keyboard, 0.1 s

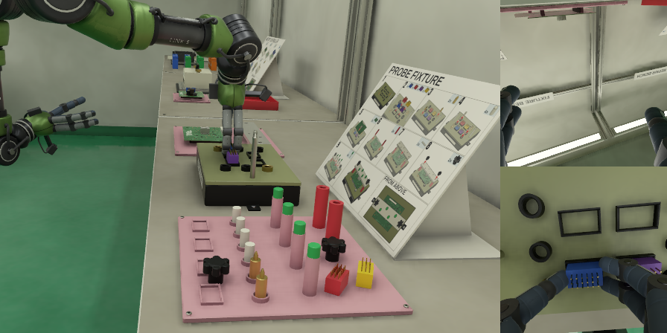R -29 260 1038, 2 100 -1, 17 -1 -99, 30, tips 0 -23 144, 12 24 146, -12 24 146. L -413 246 1277, 86 -31 41, -47 -13 87, 126, tips 0 75 145, 12 -74 147, -12 -74 147. Base. Camera 325, 2 28 96, 100 -6 0

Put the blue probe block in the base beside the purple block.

R> x8 thumb 0 -16 6 index 0 13 4 middle 0 14 4
